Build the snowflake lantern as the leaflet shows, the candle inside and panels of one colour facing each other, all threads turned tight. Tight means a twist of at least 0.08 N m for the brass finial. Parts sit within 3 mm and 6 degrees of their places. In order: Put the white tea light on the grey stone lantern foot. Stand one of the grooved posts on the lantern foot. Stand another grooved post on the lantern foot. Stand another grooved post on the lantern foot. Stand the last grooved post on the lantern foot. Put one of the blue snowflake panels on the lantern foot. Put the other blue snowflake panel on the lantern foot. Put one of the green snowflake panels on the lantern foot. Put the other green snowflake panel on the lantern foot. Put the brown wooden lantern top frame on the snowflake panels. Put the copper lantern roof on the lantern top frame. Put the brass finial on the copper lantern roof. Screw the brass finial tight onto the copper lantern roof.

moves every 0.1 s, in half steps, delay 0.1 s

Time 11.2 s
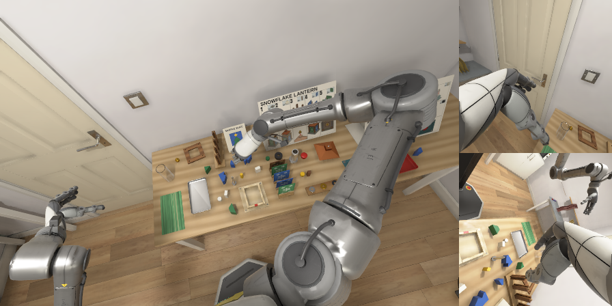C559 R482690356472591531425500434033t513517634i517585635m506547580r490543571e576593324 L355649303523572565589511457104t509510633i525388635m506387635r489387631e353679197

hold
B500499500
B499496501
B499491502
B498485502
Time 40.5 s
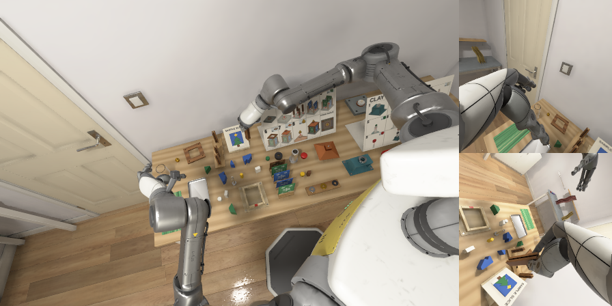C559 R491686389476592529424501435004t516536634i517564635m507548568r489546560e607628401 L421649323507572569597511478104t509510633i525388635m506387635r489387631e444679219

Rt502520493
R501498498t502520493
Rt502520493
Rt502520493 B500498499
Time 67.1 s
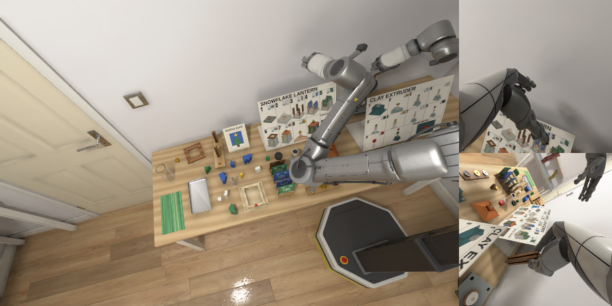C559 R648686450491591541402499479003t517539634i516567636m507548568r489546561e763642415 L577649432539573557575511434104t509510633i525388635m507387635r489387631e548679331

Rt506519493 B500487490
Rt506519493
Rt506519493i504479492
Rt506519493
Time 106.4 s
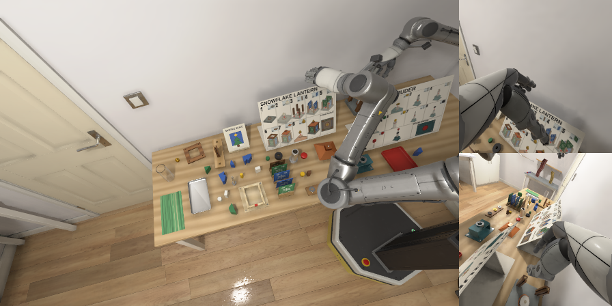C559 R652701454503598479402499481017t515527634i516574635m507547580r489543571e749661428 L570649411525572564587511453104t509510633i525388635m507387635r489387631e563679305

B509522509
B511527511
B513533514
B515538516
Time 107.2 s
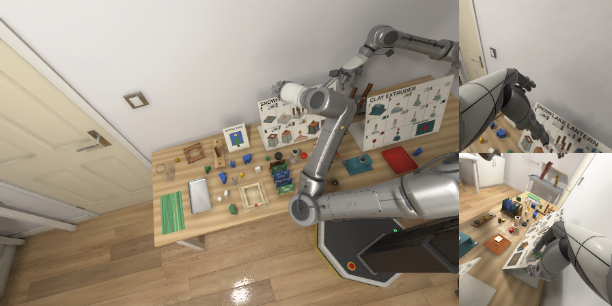C559 R612701447504598479404499473017t515527634i516574635m507547580r489543571e711661428 L534649398520572566591511459104t509510633i525388635m507387635r489387631e535679292

B523558524
B524561525
B524564526
B525566527
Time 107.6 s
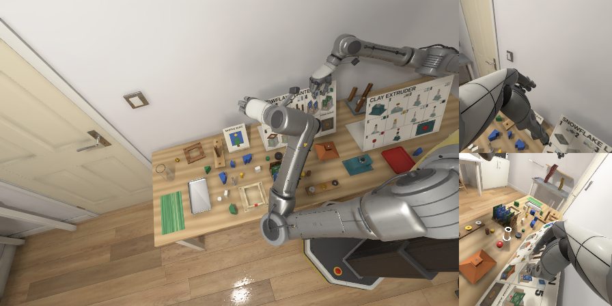C559 R576701438506598480406499466017t515527634i516574635m507547580r489543571e676661426 L501649384516572567593511466104t509510633i525388635m506387635r489387631e510679278

B526568528
B527569529
B527570529
B527570529
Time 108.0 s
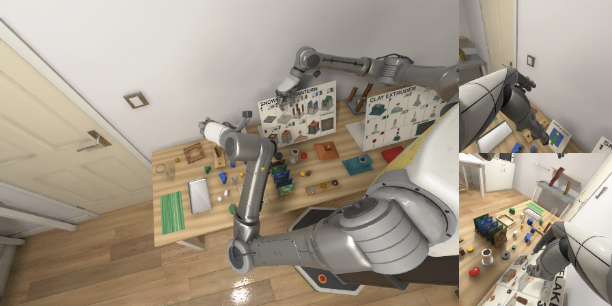C559 R534701424508598480409499459017t515527634i516574635m507547580r489543571e635661421 L464649364510572568596511474104t509510633i525388635m506387635r489387631e482679259

B527570529
B527569529
B526568528
B525566528
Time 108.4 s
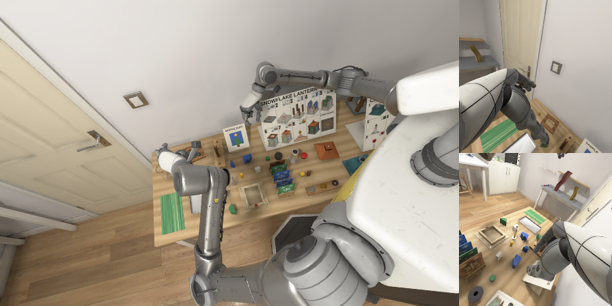C559 R492701406510598481413499451017t515527634i516574635m507547580r489543571e593661411 L428649340504572569598511482104t509510633i525388635m506387635r489387631e455679237

B525565527
B525562526
B523559524
B522556523
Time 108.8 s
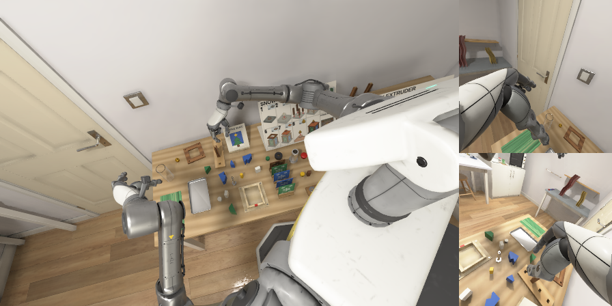C559 R455701386511598482417499444017t515527634i516574635m507547580r489543571e555661400 L396649315499572569599511490104t509510633i525388635m507387635r489387631e431679215

B520553522
B519548520
B517544518
B516539516
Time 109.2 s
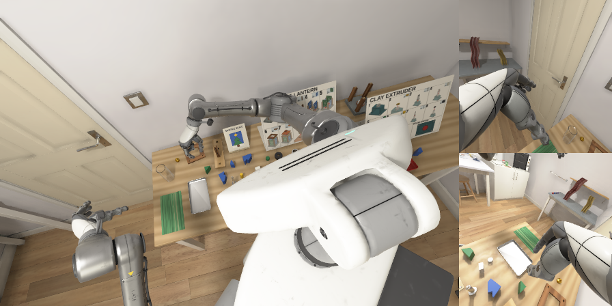C559 R426701367512598483421499439017t515527634i516574635m507547580r489543571e525661388 L372649292494572569599511497104t509510633i525388635m506387635r489387631e414679195

B514534514
B512529512
B509524510
B507519508
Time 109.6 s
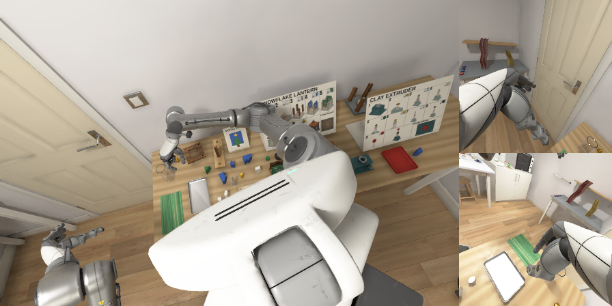C559 R406701353513598483424499435017t515527634i516574635m507547580r489543571e503661377 L355649276491572569599511501104t509510633i525388635m506387635r489387631e401679179

B505513506
B503507503
hold
hold
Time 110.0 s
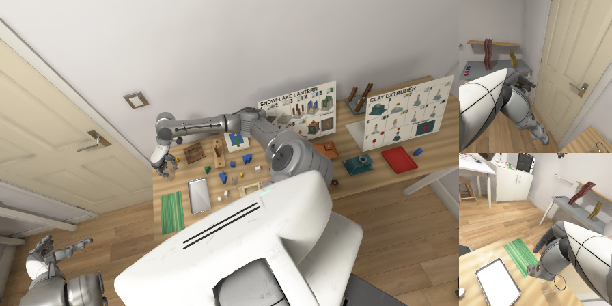C559 R400701348513598484425499434017t515527634i516574635m507547580r489543571e498661375 L351649270490572569599511503104t509510633i525388635m506387635r489387631e398679176

hold
hold
hold
R513504513502492501500
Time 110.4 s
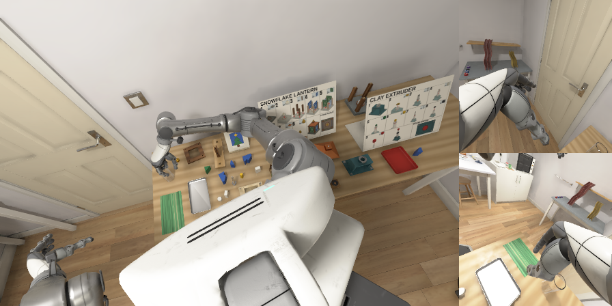C559 R401701349513598483425499434017t515527634i516574635m507547580r489543571e498661375 L351649271490572568599511503104t509510633i525388635m507387635r489387631e398679176

R529514532501480503500
R545522549503472504500
R553526560503466504500
R555526564503462504500
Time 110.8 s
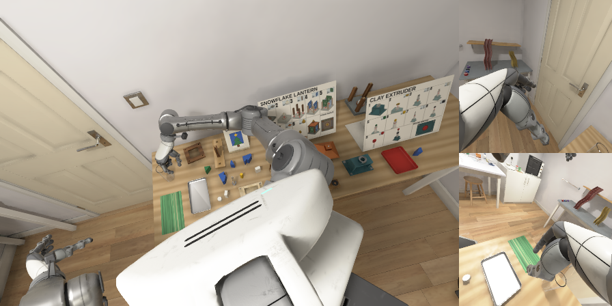C559 R405704355513598486434499425017t515527634i516574635m507547580r489543571e500659376 L351649270490572568599511503104t509510633i525388635m506387635r489387631e398679176

R555526564503462504500
R556528566503462504500
R556528566503462504500
R557528564504460504500
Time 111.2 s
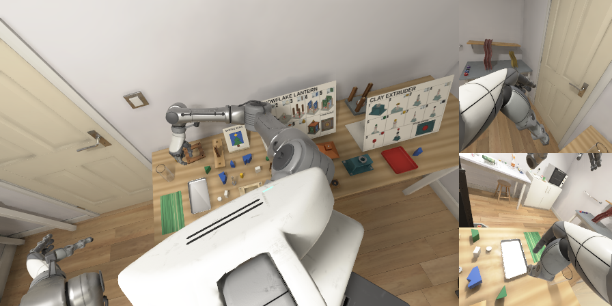C559 R419711371512599492460498409017t515527634i516574635m507547580r489543571e504656379 L351649271490572568599511503104t509510633i525388635m506387635r489387631e398679176

R556528566504460504500
R556528566504462502500
R557528564504462502500
R555526564503462504500
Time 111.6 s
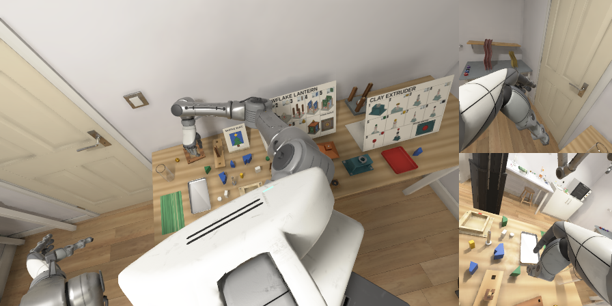C559 R429717384510599497484499401017t515527634i516574635m507547580r489543571e504654380 L351649271490572568599511503104t509510633i525388635m506387635r489387631e398679176

R553524560503464504500
R543520548503470504500
R530514533504480502500
R517506515503490499500
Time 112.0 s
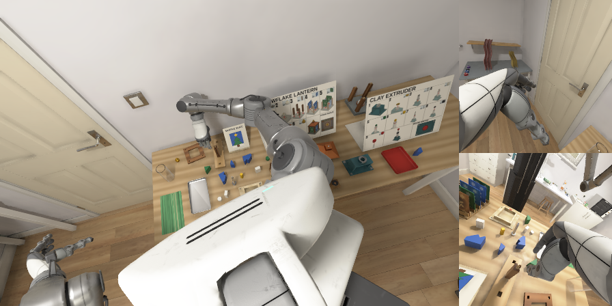C559 R439722397507600500509499400017t515527634i516574635m507547580r489543571e503652381 L351649271490572568599511503104t509510633i525388635m507387635r489387631e398679176

hold
hold
hold
hold
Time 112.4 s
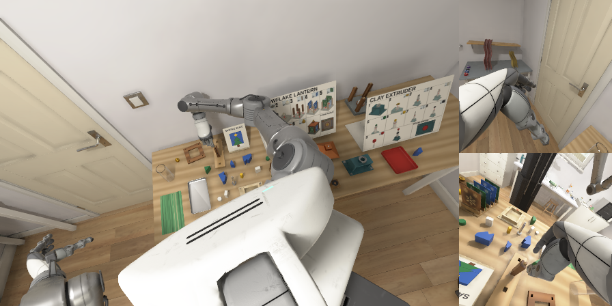C559 R441723399507600501513500401017t515527634i516574635m507547580r489543571e503652381 L351649271490572568599511503104t509510633i525388635m506387635r489387631e398679176

hold
R499498497
hold
hold
hold
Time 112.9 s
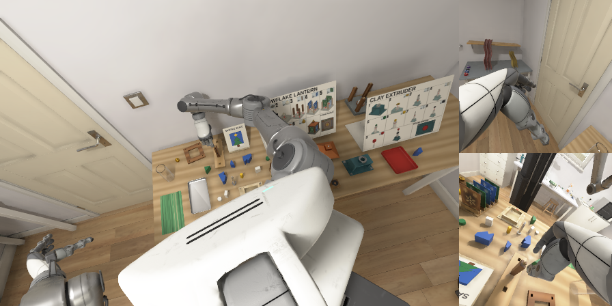C559 R441723399507600501513500401017t515527634i516574635m507547580r489543571e502652381 L351649271490572568599511503104t509510633i525388635m506387635r489387631e398679176

R504518497
R506542496
R506558496
R507560499
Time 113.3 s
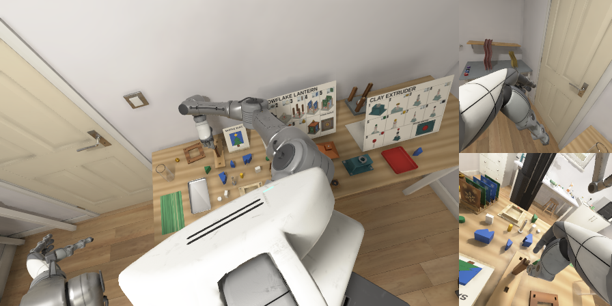C559 R441729399507600501513500401017t515527634i516574635m507547580r489543571e501654380 L351649271490572568599511503104t509510633i525388635m506387635r489387631e398679176

R505550498
R504534497
R504516497
hold
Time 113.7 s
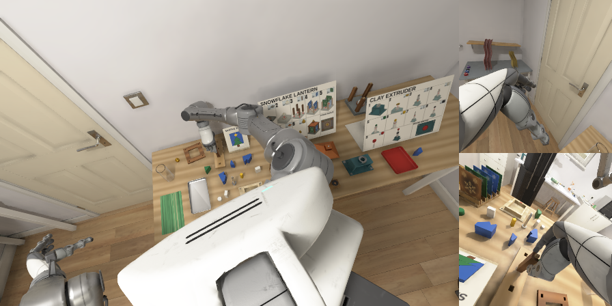C559 R442740399507600501513500401017t515527634i516574635m507547580r489543571e496658376 L351649271490572568599511503104t509510633i525388635m507387635r489387631e398679176

hold
Rt500501500i500498500
Rt501504500i500495500
hold
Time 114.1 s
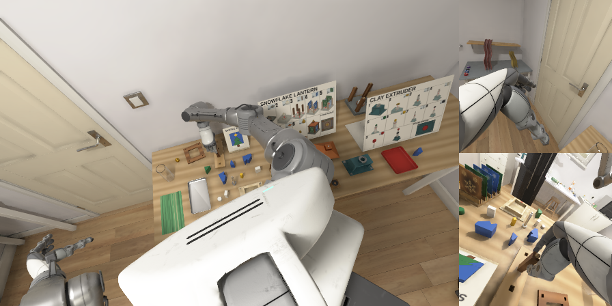C559 R442740399507600501513500401016t515528634i517573635m507547580r489543571e496658376 L351649271490572568599511503104t509510633i525388635m506387635r489387631e398679176

Rt501504500i500495500
Rt500503500i500495500
Rt500503500i500495500
Rt500503501i500494500
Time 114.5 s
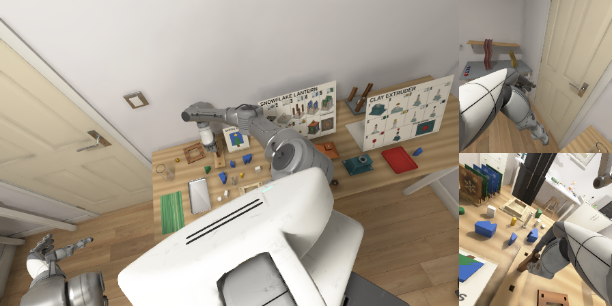C559 R442740399507600501513500401008t516532634i517567636m507547580r489543571e496658376 L351649271490572568599511503104t509510633i525388635m507387635r489387631e398679176

Rt501503500i501494500
Ri501496499
Rt501511496i502489496m500500498r500501498
Rt502519493i503482492m500500496r500500497
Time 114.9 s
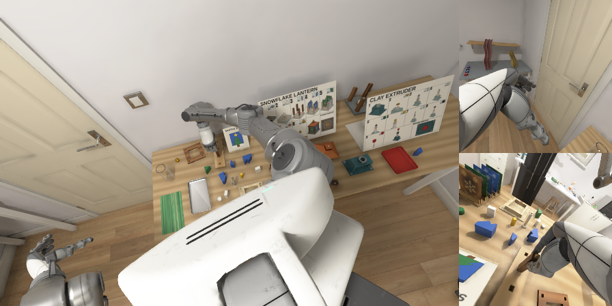C559 R442740399507600501513500401006t516533635i517564636m507547580r489543571e496658376 L351649271490572568599511503104t509510633i525388635m507387635r489387631e398679176

Rt502521493i503481492r500500497
Rt502522493i503480492m500500497r500500497
Rt502521493m500500497r500500497
Rt502521493m500500497r500500497
